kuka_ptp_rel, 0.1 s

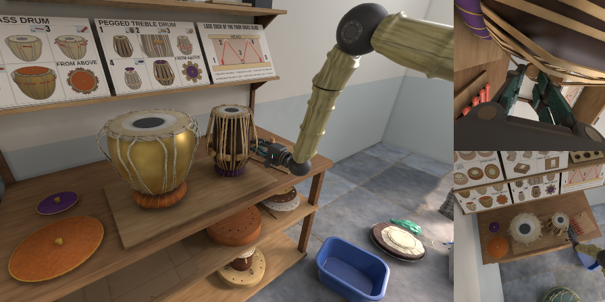R joints 109 5 -6 98 -1 79 -85, 922 -335 127, 100 -8 0, 0 0 100, 25. Torso joints 672. Base. Camera 347 424 581, 63 -62 -46, -70 -72 1

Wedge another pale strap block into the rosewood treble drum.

PTP_REL {A1 -0.06, A2 -0.01, A3 0.08, A4 -0.03, A5 0.10, A6 0.18, A7 0.00}
GRIP(38.3)
